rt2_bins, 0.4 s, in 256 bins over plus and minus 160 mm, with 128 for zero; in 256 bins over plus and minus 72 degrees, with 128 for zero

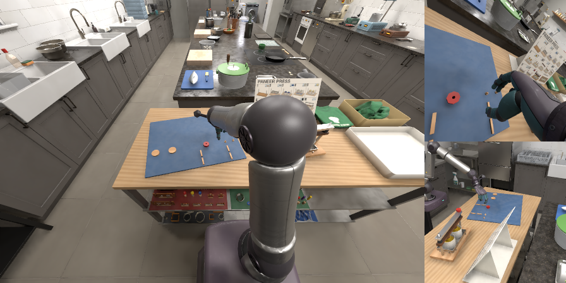R 563 105 970, 0 0 -100, 92 -39 0, 45, tips 15 16 125, 23 77 125, 7 77 125, -10 40 66, -21 39 60. Base. Head 0 48. Camera 21 154 1511, 67 0 -74, 0 -100 0

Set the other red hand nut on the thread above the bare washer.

0 132 173 95 128 128 144 135 128 128 128 128 128 128 128 128 128 128 128 128 128 128 128 128 128 128 128 128
